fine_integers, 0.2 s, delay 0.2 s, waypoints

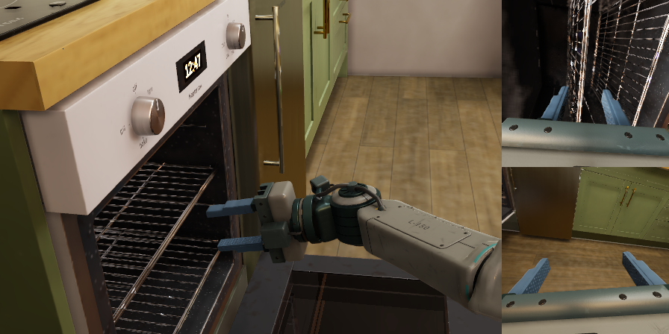R 600 -545 664, 69 66 -28, 72 -63 29, 110. L 527 682 555, 59 78 -21, -13 -17 -98, 50. Camera -178 894 1022, 84 -32 -45, -38 -92 -6
60007,-54518,66354,-19976,-11798,-16876,11000,52741,68207,55534,-17106,5750,-4658,4986

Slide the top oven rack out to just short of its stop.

60035,-54496,66405,-19971,-11804,-16887,11000,54529,70662,55323,-17162,5732,-4595,4986
